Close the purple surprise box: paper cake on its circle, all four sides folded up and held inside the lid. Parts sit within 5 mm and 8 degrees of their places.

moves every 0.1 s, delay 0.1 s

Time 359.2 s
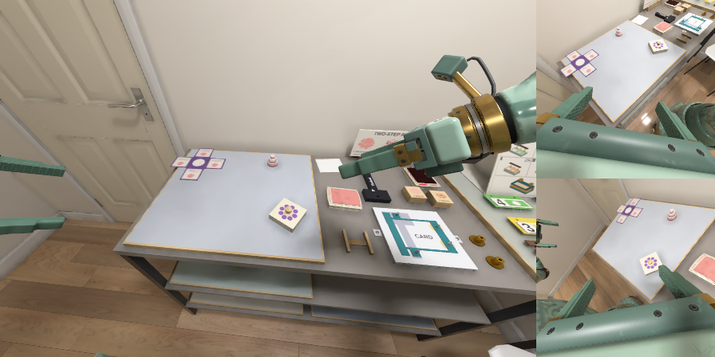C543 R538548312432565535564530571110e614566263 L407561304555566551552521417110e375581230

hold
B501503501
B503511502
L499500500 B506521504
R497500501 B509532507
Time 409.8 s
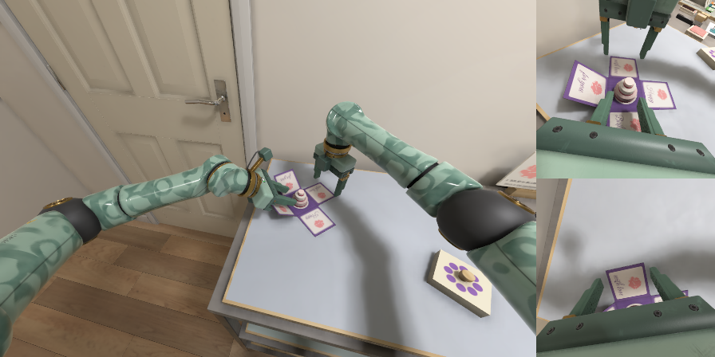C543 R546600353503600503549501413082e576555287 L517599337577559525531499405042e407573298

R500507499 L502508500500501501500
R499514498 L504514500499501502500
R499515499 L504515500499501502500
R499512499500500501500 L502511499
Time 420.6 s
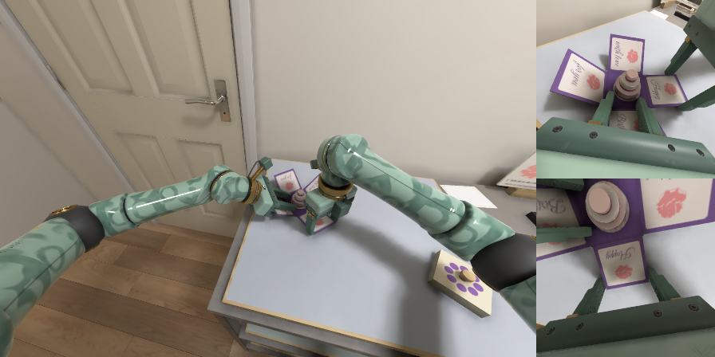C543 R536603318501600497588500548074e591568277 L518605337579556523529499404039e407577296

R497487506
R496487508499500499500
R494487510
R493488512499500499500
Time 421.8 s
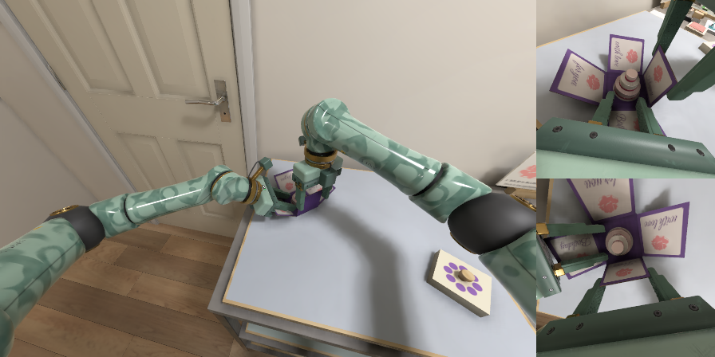C543 R530593329504600493588500548076e580555286 L518605337579556523529499404039e407577296

R500500500
hold
hold
hold
R509494494502500501496 L499495499
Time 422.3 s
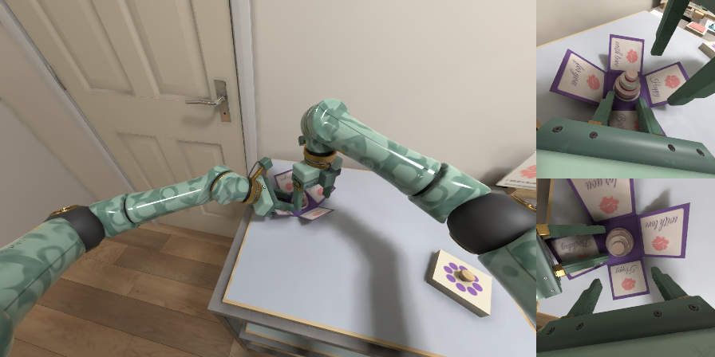C543 R530593330504600493588500548086e580555286 L518605337579556523528499404039e407577296

R520490487503501501500 L497486499499501501500
R534492480505503502500 L490479496500504499500
R543498474507504503496 L482478493500507497540
R547500471507505503500 L479473495500511496540
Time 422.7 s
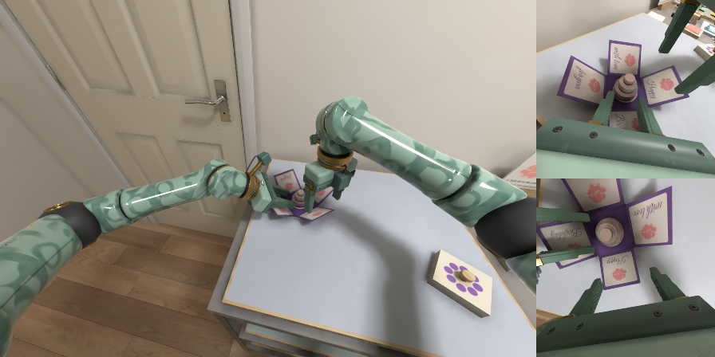C543 R540590323501600499589499546078e597556278 L515599336580556520525498403039e403573296

R547501470507505503496 L481465498500515494540
R547501471507504503500e546514455 L482462505500517493527
R548501470507504503496e542515450 L483466511500517493500
R548501470507504503500 L480480519500516493500
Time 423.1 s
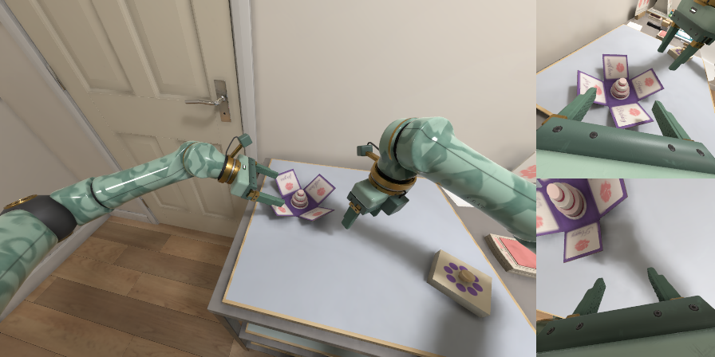C543 R560591311497599511592499540070e617562259 L506585336587549502504497400102e398567296

R548501471507504503496 L476497522500516493500
R548501471507505503500 L480516518500516492500
R548501471507505503496 L487529510500515493500
R547501471506504503500 L493529504500511495500
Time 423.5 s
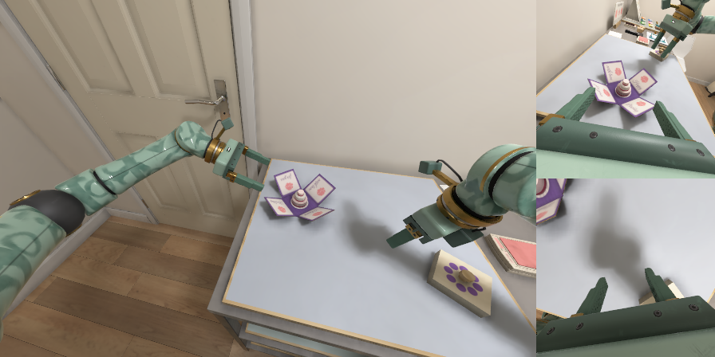C543 R578591301493598521594499535066e629563239 L498585344590540483483497402102e402568298

R544501472506504503496 L496520501500507497500
R534500478505503502500 L498510500501504499500
R523499486504501501496
R513499492502501500500 L500501501
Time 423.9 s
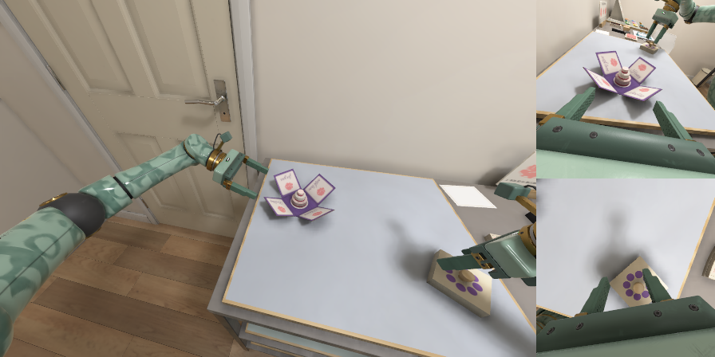C543 R597591290490594531596500529054e637548208 L496594345589535472471499404102e407571300

R507499496501501500496
R503500498
R501500499500500500496
hold
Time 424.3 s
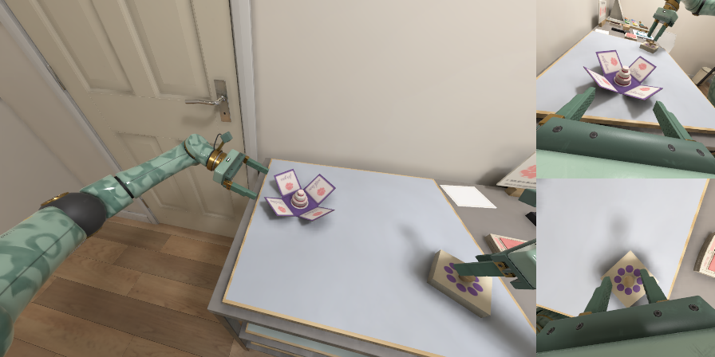C543 R600591288490594533596500528050e637543205 L496594345589535472471499404102e408571300

hold
hold
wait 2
R500500498
hold
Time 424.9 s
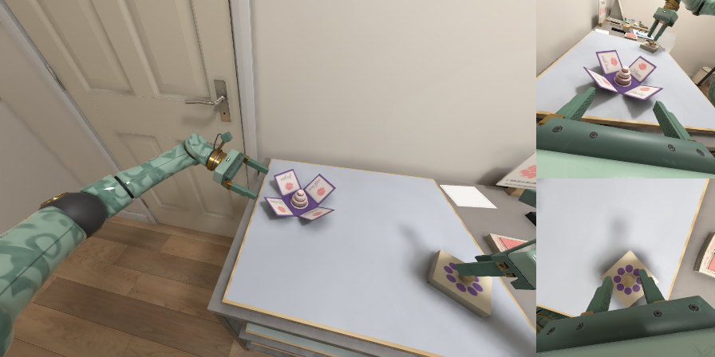C543 R600591288491594533596500528046e637543204 L496594345589535472471499404102e408571300

hold
hold
R500508499500500501490
R501516498501500501500
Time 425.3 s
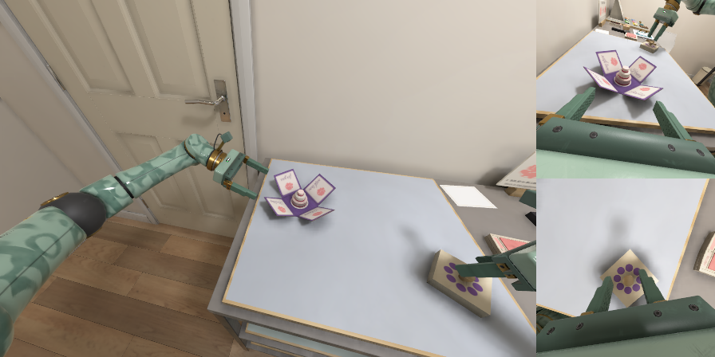C543 R600593287490594533596500528036e637542204 L496594345589535472471499404102e408571300

R501516498
R500511499
R500506499
hold
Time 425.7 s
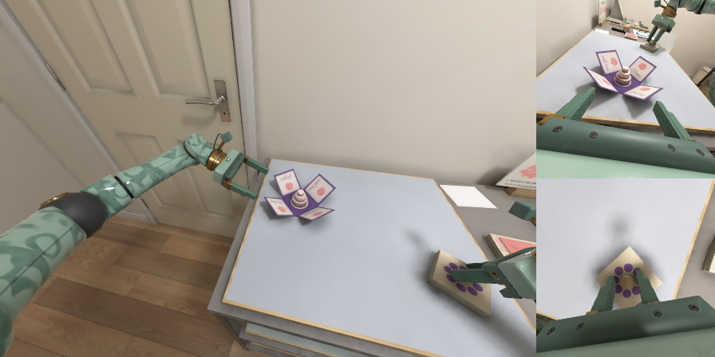C543 R601598287490594533596500528036e637542203 L496594345589535472471499404102e408571300

hold
R500499500500500500480
hold
hold
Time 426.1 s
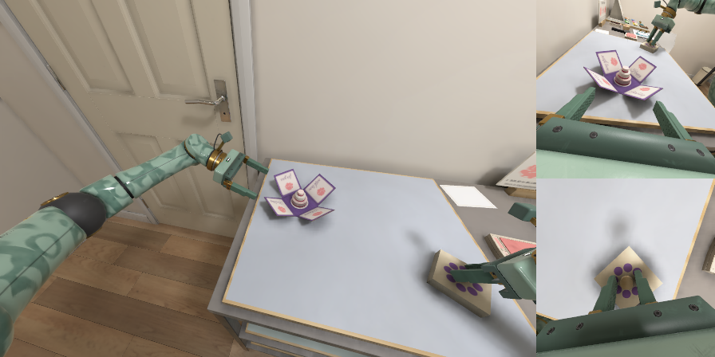C543 R601598287490594533596500528021e637542203 L496594345589535472471499404102e408571300

hold
hold
R499500499500500500493
hold
R500500499500500500504
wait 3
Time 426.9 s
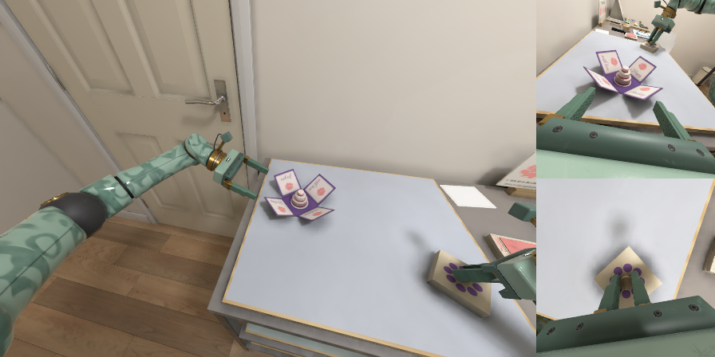C543 R601598287490594534596500528021e637541203 L496594345589535472471499404102e408571300

hold
R497487502500502503500
R492476507500504507500 L500500500499500500500
R478475518501505511500
R465481529502506513500
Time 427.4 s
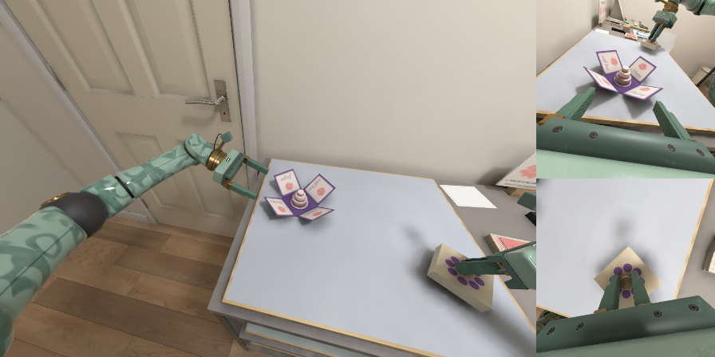C543 R596591291483592534597509524021e637547207 L496594346589535472471498404102e408571300

R459486535502507513500
R457488537501506513500
R456489537501506513500
R456489536502506513500
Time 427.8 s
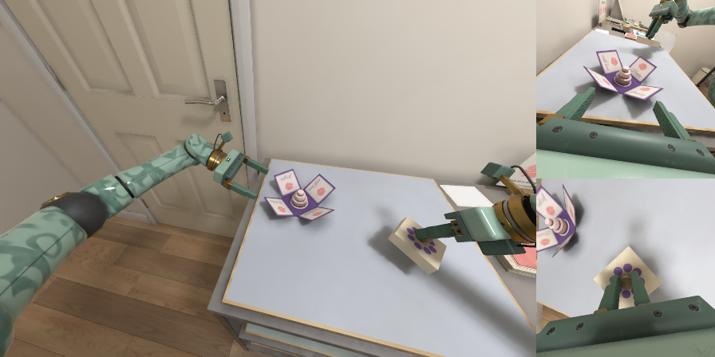C543 R581586304470588537595526516021e633562223 L496594345589535472471498404102e408571300

R456489536502506513500
R457489536502507513500
R457489536502507513500
R459489535502506513500
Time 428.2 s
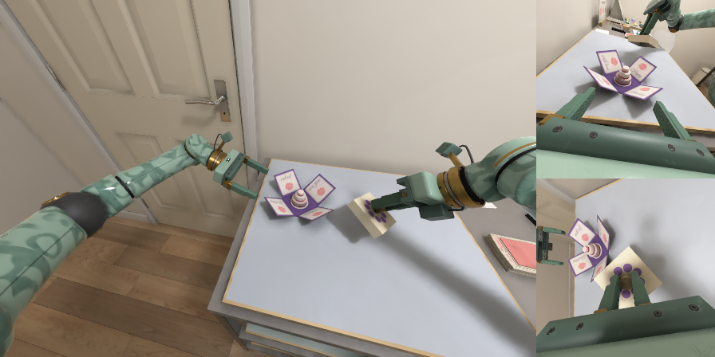C543 R562581319458581541590543508021e624570242 L496594345589535472471498404102e408571300

R466490529502505511500e475513528
R475493522502504508500 L500499499
R485496513501503505500
R492498506501502503500
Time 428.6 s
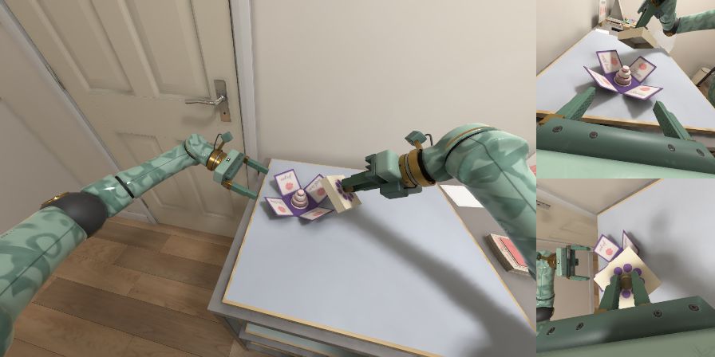C543 R548578331449573546583556503021e613575256 L496594345589535472471498404102e408571300

R497499502
hold
hold
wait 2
R505504504501501500500 L501506499502500505500
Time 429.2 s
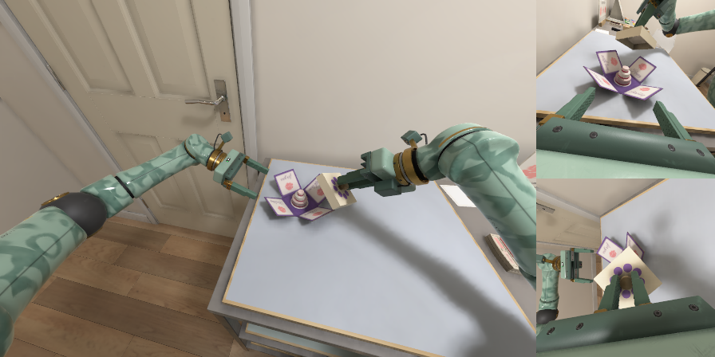C543 R547578332449572547582557503021e612576256 L496594345589535472471498404102e408571300

R510509508502501499500 L502512498504500510500
R509512507502501499500 L504514497505499512500
R505512504 L506512497505499511500
R502511501 L509507496503500507500
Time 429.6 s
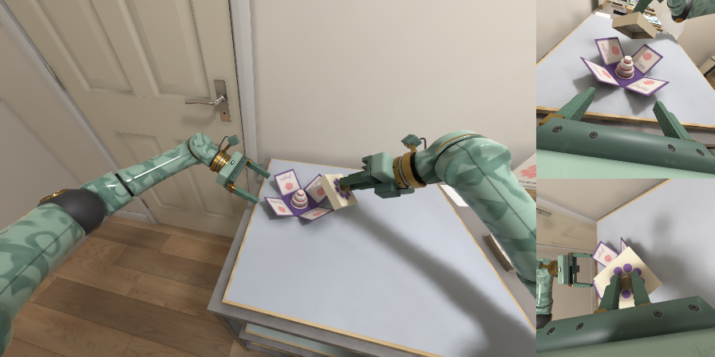C543 R550582335450572549583556503021e612579254 L498600344583550475472500404102e408569301

R500510500 L512502495
R498506500 L513500495
R496501500 L512499496
R493498501 L508498498
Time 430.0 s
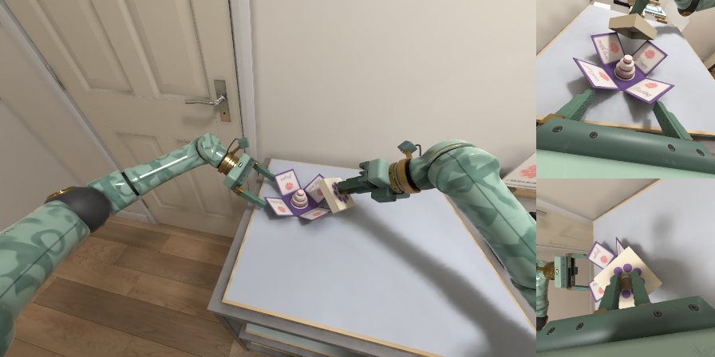C543 R550585335450572549583556503021e611580254 L503600343582552475471500404102e410569302

R490497502 L504497499500500500497
R489495503 L503495500
R490493502 L504494501500500500492
R491493502 L505494501500500500493
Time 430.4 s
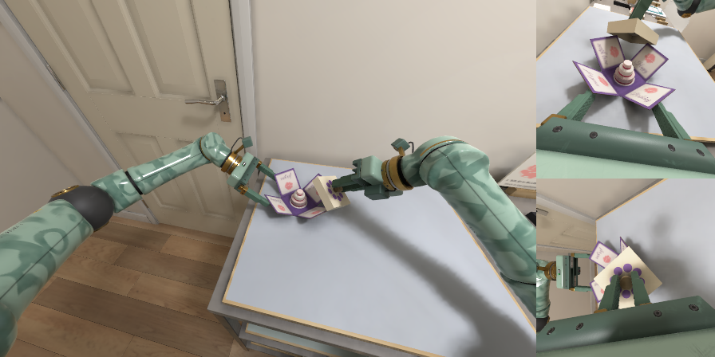C543 R546584336450572549583556503021e610580256 L505599343582552475471500404093e411569302

R490493502501500500500 L505495500500500500492
R490494502 L505495499500500500492
R490495502 L505496499500500500492
R490495502 L505497499500500499492
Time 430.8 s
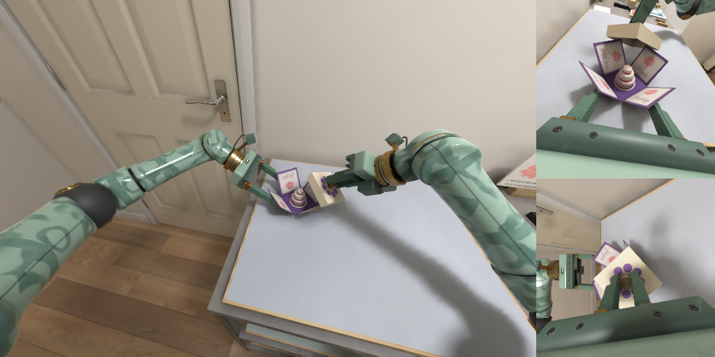C543 R542581337450572549583556503021e608579259 L507597343581552475471500404077e413568303

R490495502 L504497499500500499492
R491496502501501500500 L504498499500500500492
R491496502 L504498498500500500492
R492496502500500499500 L504499498
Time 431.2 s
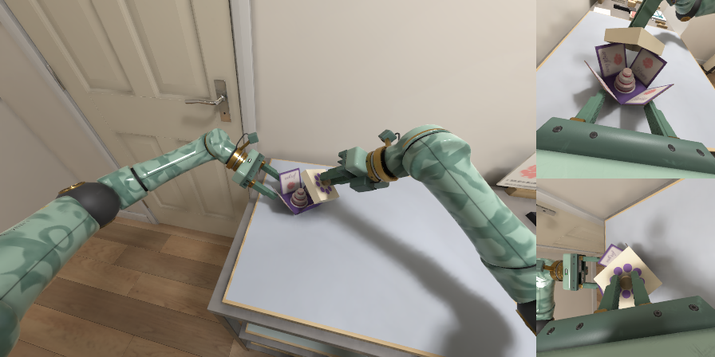C543 R537580339451571550583555503021e605578263 L509596343582552475471500404061e414568304

R493496502499500498500 L504499499500500500492
R493497501499500497500 L504499499
R492497501499500497500 L504500499501500500492
R492497502499500497500 L504500498
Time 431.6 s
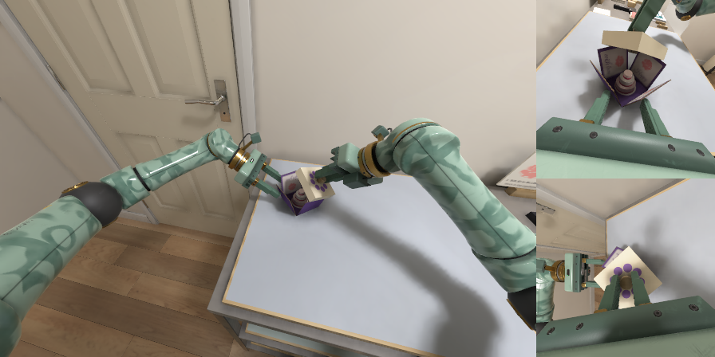C543 R534578339454574549585552502021e602575267 L511596343582552475471500404045e415569304

R493498502499500497500 L504501498500500500493
R494498501500500498500
R495498500500500498500 L502500499
hold
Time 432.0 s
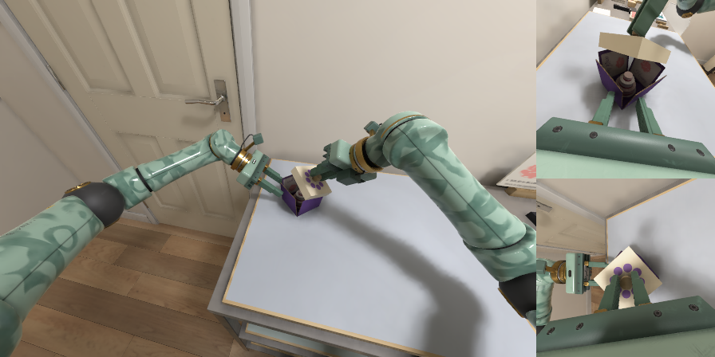C543 R531578340457576548587549501021e600573269 L512597342582552475471500404038e416569304

R498499500
hold
L500500499500500500497
L500500499500500500508
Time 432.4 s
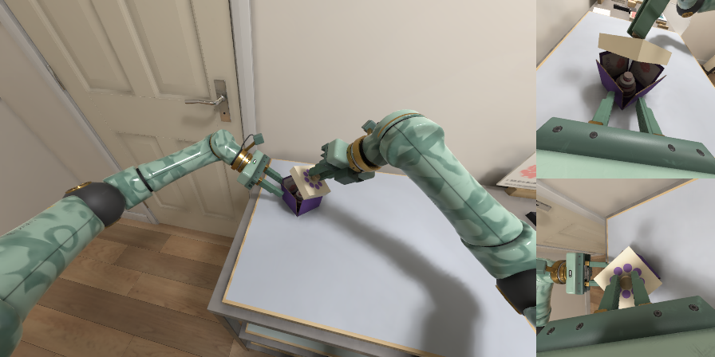C543 R531578340457576548588548501021e600573270 L512597342582552475471500404038e416569304

hold
hold
L500499500
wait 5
L500499499
hold
hold
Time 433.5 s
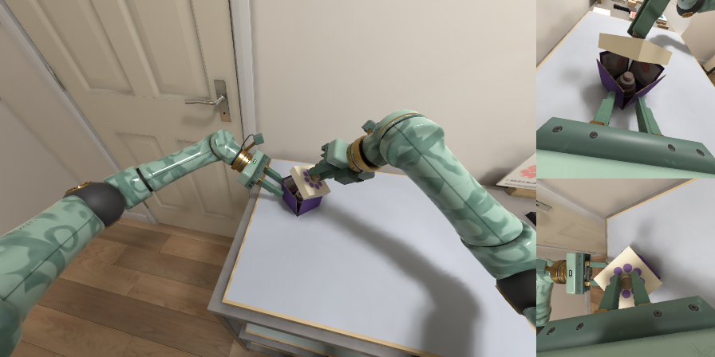C543 R531578340457576548587548501021e600573270 L512597342582552475471500404036e416569304

R497500500499500498500 L502500498
R494500501498499495500e491495509 L503501497500499500496
R492500502498499494500 L503501497
R492500501498500494500 L502501498500499500500
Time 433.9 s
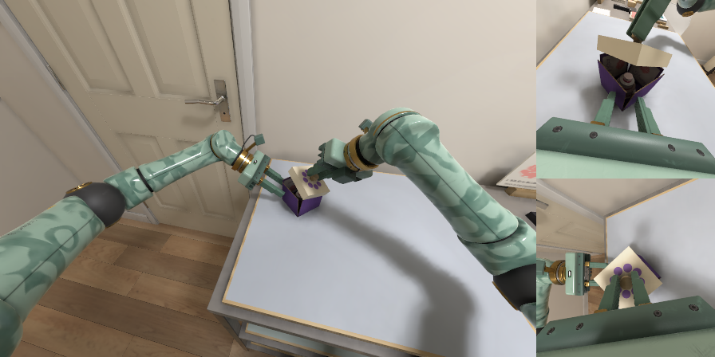C543 R530578341459578547589545501021e598572272 L513597342582552476472500404032e416569304

R494502501498500491500 L502501498500499500496
R494503501497500488500 L501500499
R493505502495500485500
R492506502495500483500 L499499500
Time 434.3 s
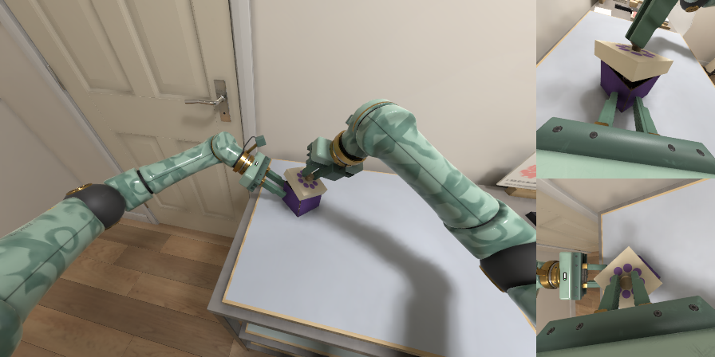C543 R527579342473586543595530500021e591564279 L514597341582552477473500404028e416570304

R493506501495500483500 L495500501
R495506501496500485500 L489500502
R496507500496500488500 L478500505
R497507500497500490500 L469500508500500500528
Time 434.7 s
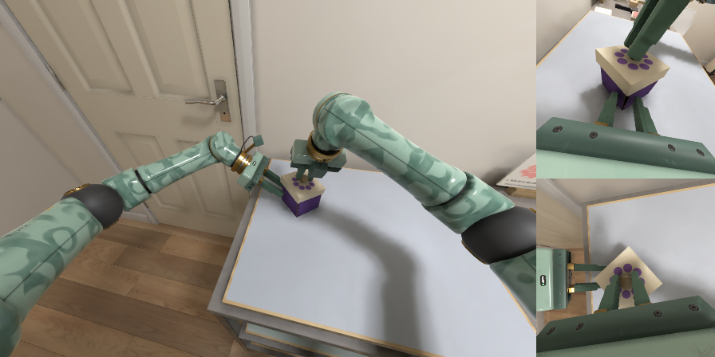C543 R524583342494593536600507498021e583557284 L510598342582552476473500404028e413569303

R499505500 L471501508
R501504499500500498500 L479501506
L490500503
R502504499
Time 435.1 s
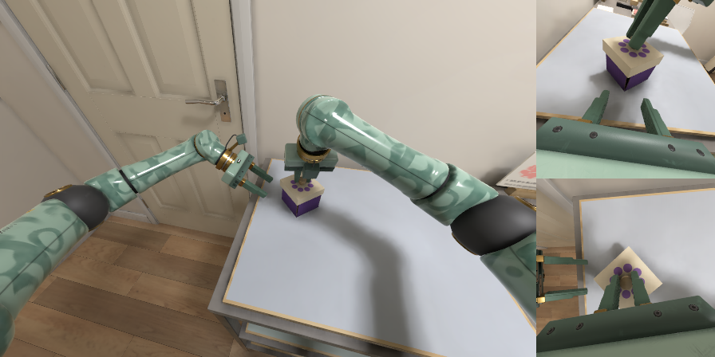C543 R524584343501594535600500498021e581555285 L500598345582552477473500404056e409568302

hold
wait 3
R502504498
R502504497
R502502497
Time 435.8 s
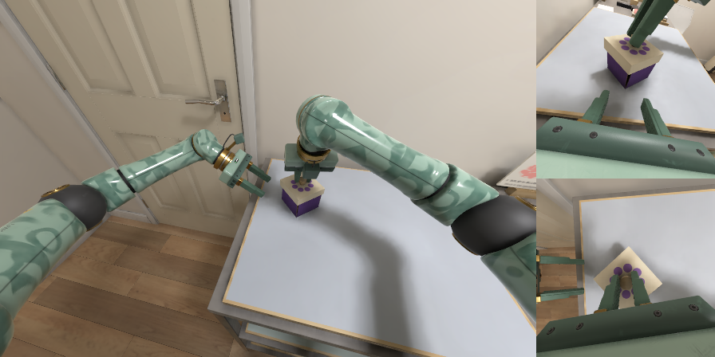C543 R524584342501593535600500498021e581555285 L499598345582552477473499404056e409568302

R502501497
R501500498
R501500499499500500510
hold
